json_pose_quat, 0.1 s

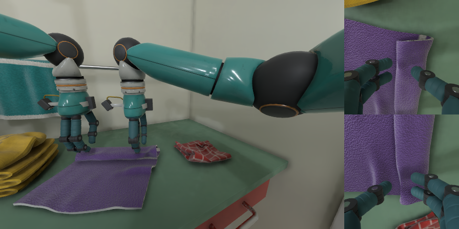R 526 -3 922, 6 -1 -100, 99 -16 6, 27, tips 0 -23 145, 12 21 147, -12 21 147. L 554 140 928, 6 -2 -100, 98 -17 6, 27, tips 0 22 145, 12 -21 147, -12 -21 147. Base. Head -14 14. Camera 198 -23 1088, 94 -24 -24, -24 -97 0
{"right": {"position": [0.526, -0.003, 0.922], "rotation": [0.024, 0.761, 0.648, 0.020], "gripper": 0.027, "thumb": [0.000, -0.023, 0.145], "index": [0.012, 0.021, 0.147], "middle": [-0.012, 0.021, 0.147]}, "left": {"position": [0.554, 0.140, 0.928], "rotation": [0.026, 0.766, 0.642, 0.015], "gripper": 0.027, "thumb": [0.000, 0.022, 0.145], "index": [0.012, -0.021, 0.147], "middle": [-0.012, -0.021, 0.147]}, "base": [0.000, 0.000, 0.000], "head": [-0.245, 0.244]}

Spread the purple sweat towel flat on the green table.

{"right": {"position": [0.537, -0.005, 0.927], "rotation": [0.020, 0.761, 0.648, 0.017], "gripper": 0.028, "thumb": [0.000, -0.024, 0.145], "index": [0.012, 0.022, 0.147], "middle": [-0.012, 0.022, 0.147]}, "left": {"position": [0.566, 0.138, 0.933], "rotation": [0.023, 0.766, 0.642, 0.013], "middle": [-0.012, -0.022, 0.146]}}
